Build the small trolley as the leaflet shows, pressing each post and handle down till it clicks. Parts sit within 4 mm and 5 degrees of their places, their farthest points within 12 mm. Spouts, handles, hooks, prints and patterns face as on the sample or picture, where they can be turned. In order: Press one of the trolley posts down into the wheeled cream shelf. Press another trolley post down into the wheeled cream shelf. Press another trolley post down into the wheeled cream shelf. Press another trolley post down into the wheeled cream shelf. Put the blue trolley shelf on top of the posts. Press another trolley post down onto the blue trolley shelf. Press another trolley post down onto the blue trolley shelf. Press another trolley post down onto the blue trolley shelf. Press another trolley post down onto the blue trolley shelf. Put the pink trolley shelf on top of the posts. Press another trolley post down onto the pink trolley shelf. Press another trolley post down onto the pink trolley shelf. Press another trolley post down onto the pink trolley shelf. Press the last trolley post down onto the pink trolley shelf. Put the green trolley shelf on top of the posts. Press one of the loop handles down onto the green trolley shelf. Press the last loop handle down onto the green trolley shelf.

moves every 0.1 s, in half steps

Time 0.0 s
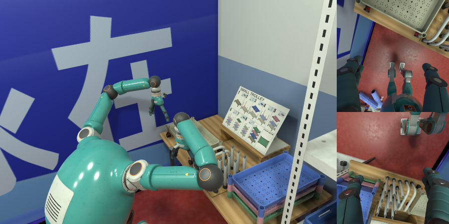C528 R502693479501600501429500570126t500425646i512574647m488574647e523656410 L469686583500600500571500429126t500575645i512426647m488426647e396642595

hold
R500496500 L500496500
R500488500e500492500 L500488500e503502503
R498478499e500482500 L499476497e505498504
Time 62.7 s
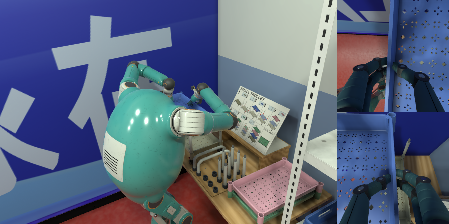C528 R526689621478575563591492541000t500490643i512509644m488504645e562664516 L477690598479596521590511542000t500506644i512488644m488491646e432619632

Rt500531479i500474485
R504500501
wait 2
R504500501500500500500 L504500501500500500500
R518504509 L516504508
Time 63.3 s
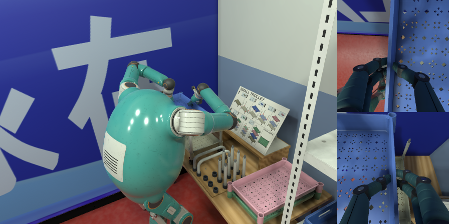C528 R526689622478575563591492541000t500490643i512509644m488504645e562664516 L477690598479596521590511542000t500506644i512488644m488491646e432619632

R536508523 L534508518499498502500
R550512532 L548512525t500469479m500535475
R558516533 L557514531497500501500
R562516535 L558514533
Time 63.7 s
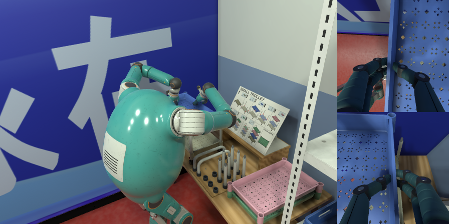C528 R537692628478575563591492541000t500490643i512509644m488504645e561662518 L488693604478596520590512543000t500506644i512488644m488491646e438621632

R558516533500500500500 L554516532499500502500
R547524527 L544524526
R535532520500502500500 L533532519
R521532512 L518534509
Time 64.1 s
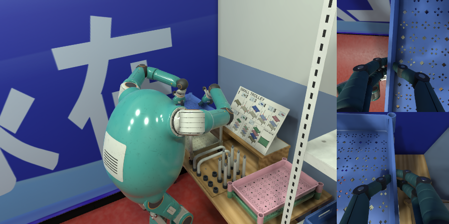C528 R545698633477575562591493541000t500490643i512509644m488504645e558660521 L496698609477595520590512543000t500506644i512488644m488491646e445625632

R509532506 L506534502
R504532501 L500534500
R503530499 L498532499e504510500
R503528499 L499530497
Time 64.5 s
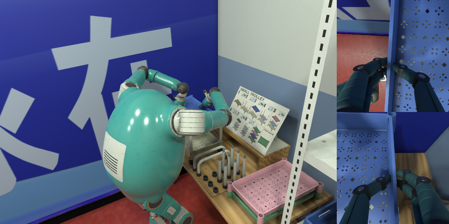C528 R546704633477575562591493541000t500490643i512509644m488504645e556662522 L497705609478595520590512543000t500506644i512489644m488491646e446628632

R502526501 L501526498
R502516501500500500500 L499518497
hold
hold
hold
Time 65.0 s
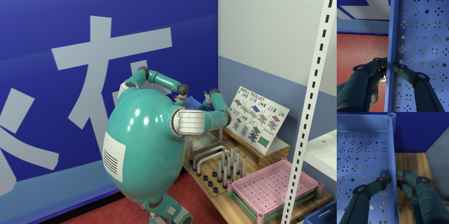C528 R546705633477574563591493541000t500490643i512509644m488504645e555663522 L497706609478595521590512543000t500506644i512488644m488491646e446630631

hold
R503508499t500517491i500486493m500483491 L499504497t500483492i500514494m500520490
R502502501t500499500i500499500m500499500 L501498498t500499500i500501500m500501500
R502502501t500499500i500501500m500501500 L501498498t500501500i500499500m500499500
Rt500498500i500503500m500503500 Lt500502499i500498499m500498499
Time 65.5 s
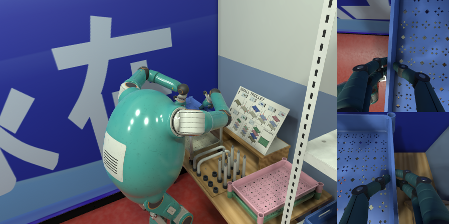C528 R546705633477575563591493541003t500487643i512510645m488505646e556663522 L497706609477595520590512543003t500508645i512487645m488490647e446629632

Rt500498500i500504500m500504500 Lt500503499i500497499m500497499
Rt500492501i500509501m500513500 Lt500510500i500491501m500491500
Rt500487502i500510502m500516501 Lt500516501i500488502m500488501
R498500499i500509502m500514501 L500496500t500513501i500491501m500490500
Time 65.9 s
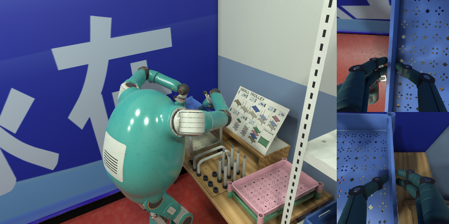C528 R546706633477575563591493541020t500480644i512518645m488515646e556663522 L497706609477595520590512543020t500518645i512479645m488482647e446629632

R499494497t500496501 L501474498t500507501i500497501
R501488496 L506446496500502500500
R501484496t500501500i500502500 L513426490497508497500m500499500
R501482496 L517422483494516493500
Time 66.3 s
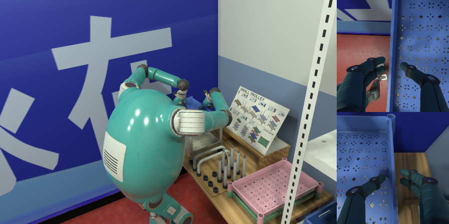C528 R546703633477575563591493541031t500475645i512523647m488523647e557663521 L498696608479596520591512540032t500525645i512476646m488477646e446625632

R501480496 L520442478493524491500
R501478496 L525466473490530487500
R502476494 L528480472488532487500
R504470495e517486494 L527482474488534487500
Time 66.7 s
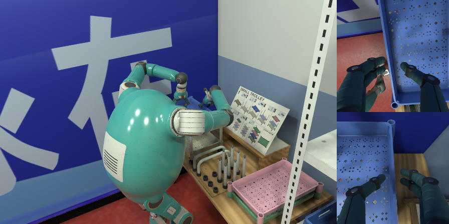C528 R546698632477575563591493541031t500475645i512524647m488524647e559662520 L503687603491598516598505520032t500525645i512476646m488476646e445621631

R506470496e517484496 L523482475491534486500e491488501
R506468496e512484496 L523482475489534485500
R510468497 L523482475489534485500
R513470499 L522484476489534485500
